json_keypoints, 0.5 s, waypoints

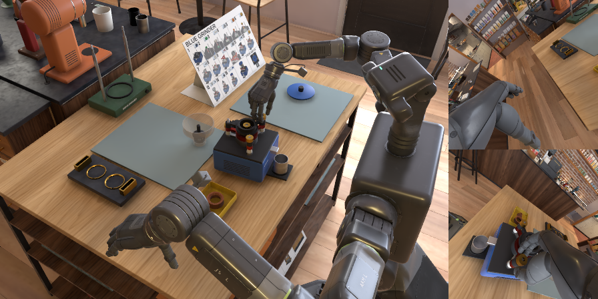R 455 -277 188, 0 -1 -100, 26 97 -1, 29, tips 15 25 125, 24 69 126, 6 69 126, -10 40 66, -21 39 59. L 397 486 409, 0 0 -100, -100 0 0, 96, tips 15 12 123, 21 -106 124, 4 -106 125, -13 -107 122, -28 -104 102. Base. Camera 27 858 1142, 34 -65 -68, -90 -44 -2
{"right": {"points": [454.9, -275.7, 308.4, 448.4, -300.4, 188.6, 461.3, -252.6, 188.3], "thumb": [14.9, 24.6, 124.6], "index": [24.2, 69.0, 125.6], "middle": [6.4, 69.2, 125.7], "ring": [-10.0, 40.3, 65.7], "little": [-20.9, 39.2, 59.1]}, "left": {"points": [397.1, 485.9, 529.0, 339.4, 486.2, 408.9, 455.4, 486.1, 409.2], "thumb": [15.0, 12.0, 123.1], "index": [21.1, -105.6, 124.2], "middle": [4.0, -106.2, 125.3], "ring": [-12.6, -106.9, 121.5], "little": [-28.2, -104.4, 102.2]}, "base": [0.0, 0.0, 0.000]}

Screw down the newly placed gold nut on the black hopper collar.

{"right": {"points": [455.7, -274.8, 308.2, 474.5, -290.9, 188.2, 436.9, -259.4, 188.2], "thumb": [14.8, 24.7, 124.6], "index": [24.1, 68.9, 125.6], "middle": [6.4, 69.0, 125.7], "ring": [-10.0, 40.3, 65.6], "little": [-21.0, 39.3, 59.0]}, "left": {"points": [398.2, 486.7, 528.5, 340.3, 486.8, 408.4, 456.3, 486.7, 408.6]}, "base": [-0.2, 0.0, 0.000]}
